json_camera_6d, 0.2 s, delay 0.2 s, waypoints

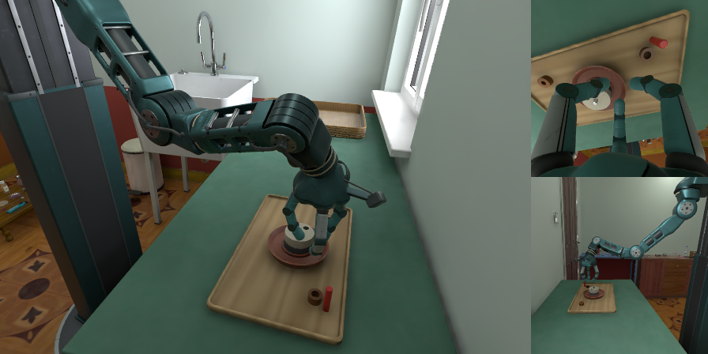R 89 114 561, -4 88 48, -88 20 -43, 34, tips 0 -25 152, 22 13 152, -22 13 152. Base. Camera 1223, 2 -88 -48
{"arm": {"position": [0.089, 0.114, 0.561], "rotation": [0.474, 0.441, -0.762, -0.880, 0.198, -0.433], "gripper": 0.034, "thumb": [0.000, -0.025, 0.152], "index": [0.022, 0.013, 0.152], "middle": [-0.022, 0.013, 0.152]}, "base": [0.000, 0.000, 0.000]}

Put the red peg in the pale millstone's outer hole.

{"arm": {"position": [0.102, 0.146, 0.509], "rotation": [0.210, 0.476, -0.854, -0.977, 0.079, -0.197], "gripper": 0.034, "thumb": [0.000, -0.025, 0.152], "index": [0.022, 0.013, 0.152], "middle": [-0.022, 0.013, 0.152]}, "base": [0.000, 0.000, 0.001]}
